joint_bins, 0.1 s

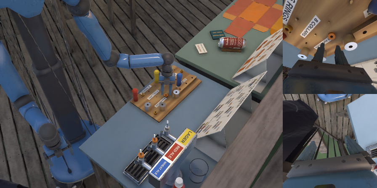R joints -7 9 104 0 -113 7, 478 -164 150, 0 0 -100, 0 100 0, 94. L joints 56 12 83 17 -96 -91, 372 536 68, 22 -18 -96, 60 80 -1, 36. Torso joints 833. Base. Camera 1244 -154 1341, -56 33 -76, 54 84 -4

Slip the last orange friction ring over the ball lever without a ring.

128 128 128 128 128 128 255 129 128 127 128 129 127 97 128 128 128 128
